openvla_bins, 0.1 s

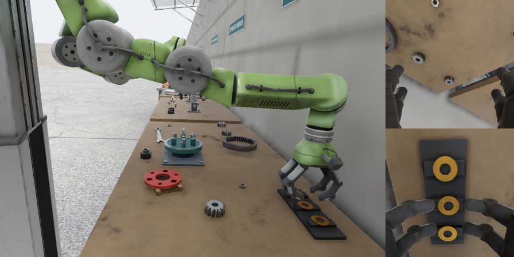R 281 169 591, -5 96 26, -100 -3 -7, 36, tips 18 -26 130, 18 26 131, -18 26 131, -18 -26 131. L 6 -163 1193, 30 82 48, -74 -12 66, 126, tips 18 74 147, 18 -74 147, -18 -74 147, -18 74 147. Base. Camera 346, 5 -96 -26

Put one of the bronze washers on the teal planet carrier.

128 134 130 128 128 128 59 128 130 128 128 126 128 128 126 128 128 130 128 128 128 128 128 128 128 255 128 128 128 128 128 128 128 128 128 128 128 128 128 128 128
